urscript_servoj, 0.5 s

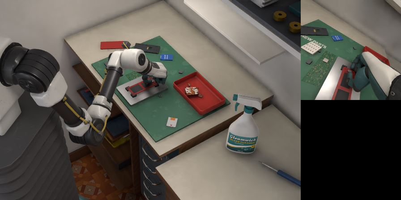R joints 9 14 101 -6 -78 45, 481 -351 916, 6 11 -99, 75 -66 -2, 4, tips 18 33 107, 18 61 108, 6 43 72, -10 41 63, -22 40 57. Torso joints 442. Base. Camera -716 -800 2172, 64 25 -73, 35 -94 -1
servoj([0.1500, 0.2378, 1.7575, -0.1006, -1.3679, 0.7809])
rq_move(244)
set_thumb([0.018, 0.033, 0.107])
set_index([0.018, 0.061, 0.108])
set_middle([0.006, 0.043, 0.072])
set_ring([-0.010, 0.041, 0.063])
set_little([-0.022, 0.040, 0.057])
set_torso([0.442])
set_base([0.000, 0.000, 0.0000])

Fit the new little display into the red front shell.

servoj([0.1632, 0.2458, 1.7885, -0.0909, -1.4114, 0.7752])
rq_move(245)
set_thumb([0.018, 0.032, 0.107])
set_index([0.018, 0.060, 0.108])
set_middle([0.007, 0.043, 0.074])
set_ring([-0.010, 0.041, 0.066])
set_little([-0.022, 0.040, 0.059])
